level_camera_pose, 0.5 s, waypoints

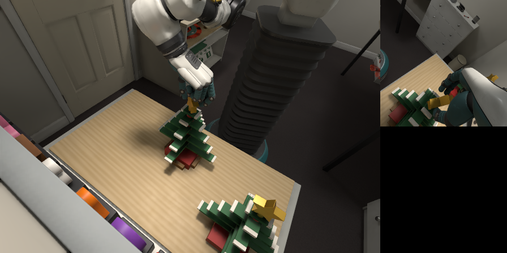R 48 345 391, -1 100 0, 94 1 -33, 34, tips 15 22 124, 23 71 125, 6 72 125, -10 40 67, -22 39 60. Base. Camera 637, 8 77 64, 99 -11 0
R512586348499600500594501467034t500500500i500500500m500500500r500500500l500500500 B500500500

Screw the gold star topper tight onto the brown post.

R512586348499600499537500407027t500507499i500496499m500497499r500500498l501500498
